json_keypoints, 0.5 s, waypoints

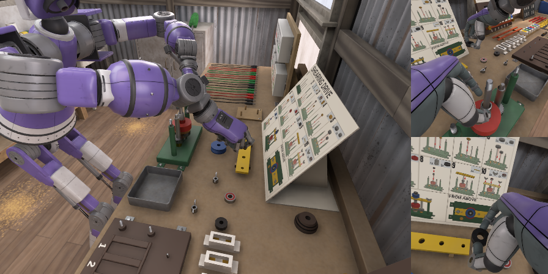R 672 -136 121, 9 33 -94, 96 -27 0, 14, tips 17 26 107, 17 66 108, 6 44 66, -10 42 58. L 481 14 145, -30 -49 -82, -86 51 1, 15, tips 15 -26 124, 15 -69 126, 7 -43 68, -10 -41 61. Base. Camera 694 -679 529, -16 80 -58, 98 19 0
{"right": {"points": [660.4, -175.4, 233.9, 655.4, -131.2, 121.1, 688.2, -140.5, 121.2], "thumb": [17.3, 26.0, 106.7], "index": [17.4, 65.8, 108.3], "middle": [6.2, 44.3, 65.5], "ring": [-10.1, 42.1, 58.3]}, "left": {"points": [516.5, 72.4, 243.2, 465.6, 23.2, 144.7, 496.0, 5.0, 144.4], "thumb": [15.5, -25.8, 124.1], "index": [15.3, -69.1, 125.8], "middle": [6.6, -43.3, 68.4], "ring": [-9.8, -41.0, 61.1]}, "base": [0.0, 0.0, 0.000]}

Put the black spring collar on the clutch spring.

{"right": {"points": [586.3, -116.2, 292.5, 577.3, -74.5, 179.9, 597.3, -75.0, 179.9], "thumb": [17.4, 31.1, 104.7], "index": [18.4, 58.8, 105.3], "middle": [6.1, 44.4, 63.6], "ring": [-10.1, 43.1, 56.3]}, "left": {"points": [528.7, 148.2, 289.4, 478.4, 94.4, 191.1, 526.9, 75.1, 190.7], "thumb": [15.4, -11.1, 124.1], "index": [15.4, -82.5, 125.6], "middle": [6.6, -42.7, 73.2], "ring": [-9.8, -40.0, 65.1]}, "base": [0.0, -0.2, 0.000]}
